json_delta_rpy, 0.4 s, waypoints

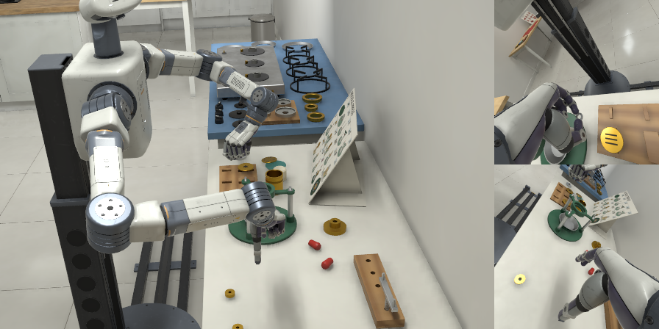R 437 -344 173, 0 -1 -100, 27 96 -1, 96, tips 15 -9 124, 24 103 125, 6 103 125, -10 40 66, -21 39 59. L 384 169 157, 0 1 -100, 86 52 0, 4, tips 18 -31 107, 19 -56 108, 6 -45 64, -10 -41 58, -22 -41 52. Base. Camera 390 -1559 1047, 1 89 -47, 100 -4 -4

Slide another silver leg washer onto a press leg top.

{"right": {"position": {"x": 0.2, "y": -1.0, "z": -0.6}, "rotation": {"roll": 0.4, "pitch": 0.1, "yaw": 0.0}, "thumb": {"thumb_x": 0.1, "thumb_y": -0.6, "thumb_z": -0.3}, "index": {"index_x": 0.0, "index_y": 0.0, "index_z": 0.1}, "middle": {"middle_x": 0.0, "middle_y": 0.4, "middle_z": 0.0}, "ring": {"ring_x": 0.0, "ring_y": -0.1, "ring_z": 0.0}, "little": {"little_x": 0.2, "little_y": -0.1, "little_z": -0.3}}, "left": {"position": {"x": 21.9, "y": -85.8, "z": 5.0}, "rotation": {"roll": -0.5, "pitch": 0.0, "yaw": -0.9}, "grip": 0.00, "thumb": {"thumb_x": 0.2, "thumb_y": -1.8, "thumb_z": -1.7}, "index": {"index_x": 0.6, "index_y": 4.7, "index_z": -2.4}, "middle": {"middle_x": 0.0, "middle_y": 0.2, "middle_z": 0.4}, "ring": {"ring_x": -0.2, "ring_y": -0.2, "ring_z": -0.2}, "little": {"little_x": 0.4, "little_y": 0.0, "little_z": -0.1}}, "base": {"forward": -0.1, "left": 0.0, "turn_left": 0.0}}
